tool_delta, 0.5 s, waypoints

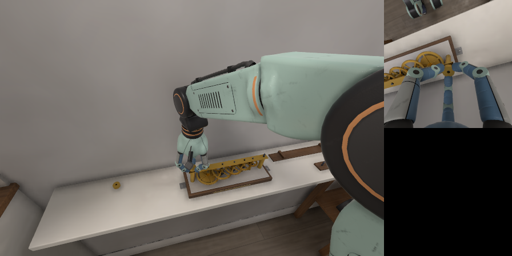R 2 454 355, 0 100 0, -81 0 58, 18, tips 0 -17 146, 17 8 146, -14 9 146. Base. Camera 558, 0 63 78, 100 0 0

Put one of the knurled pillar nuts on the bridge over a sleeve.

R500501500499500625485t501509496i483495492m512494494 B500500500
